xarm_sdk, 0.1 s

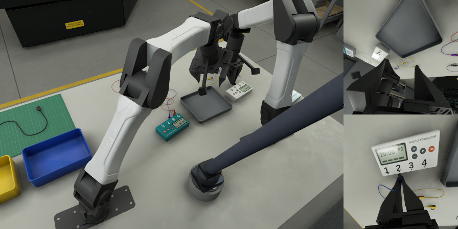R 339 -353 20, 0 0 -100, -23 97 0, 7. L 290 -181 108, 21 -43 -88, 76 63 -13, 75. Camera -215 253 631, 59 -34 -73, -44 -89 6
right.set_servo_cartesian([338.9, -352.6, 20.1, -179.7, 0.1, -166.8])
right.set_gripper_position(76)
left.set_servo_cartesian([289.5, -181.4, 108.5, -171.5, 27.6, 133.5])
left.set_gripper_position(850)

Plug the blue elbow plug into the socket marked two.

right.set_servo_cartesian([338.3, -352.5, 20.0, -179.7, 0.1, -166.8])
right.set_gripper_position(0)
left.set_servo_cartesian([274.6, -231.4, 100.1, -176.3, 35.4, 116.2])
